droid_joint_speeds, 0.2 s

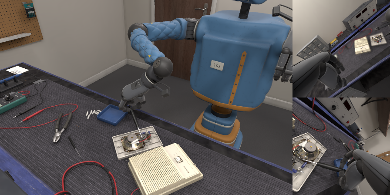R joints 102 28 -101 87 58 -103 98, 605 -245 68, -12 -20 -97, 70 -71 6, 0, tips 18 37 108, 25 59 109, 6 45 63, -14 43 56. L joints 114 51 -66 125 84 -104 71, 438 201 280, 0 0 -100, -100 0 0, 22, tips 17 -27 124, 25 -66 125, 6 -66 125, -14 -67 121. Torso joints 328. Camera 1105 159 548, -69 -46 -55, -55 83 0

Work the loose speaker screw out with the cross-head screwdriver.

[-0.02, 0.03, 0.03, 0.03, 0.00, 0.02, 0.07, 1.00, 0.000, 0.000, 0.000, 0.000, 0.000, 0.000, 0.000, 0.000, 0.000, 0.000, 0.000, 0.000, 0.00, 0.00, 0.00, 0.00, 0.00, 0.00, 0.00, 0.77, 0.000, 0.000, 0.000, 0.000, 0.000, 0.000, 0.000, 0.000, 0.000, 0.000, 0.000, 0.000, 0.000]
